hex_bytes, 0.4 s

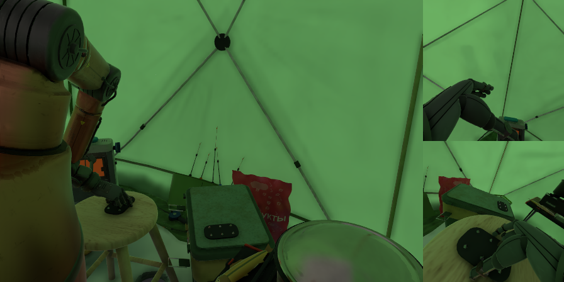R -301 564 901, 12 91 40, 96 0 -28, 50, tips 13 -6 105, 13 76 105, 5 37 62, -8 33 55. L -648 72 854, 45 45 77, 68 39 -62, 81, tips 13 10 103, 18 -89 104, 3 -89 105, -11 -90 102. Camera 1024, 0 36 93, 100 0 0

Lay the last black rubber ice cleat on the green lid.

80E8117EC800800800A1080190A81A80F71B7F28008047DB8008007DE800800800800800800000800800800800800800800800800800800800
